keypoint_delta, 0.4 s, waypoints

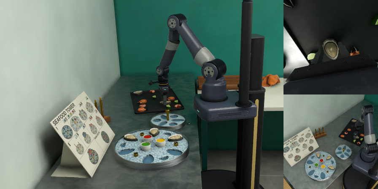R 104 734 2006, 0 100 0, -14 0 99, 49. Base. Camera 761, -2 32 95, 100 7 0

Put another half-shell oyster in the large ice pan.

R500486498500500506501500496 B500500500
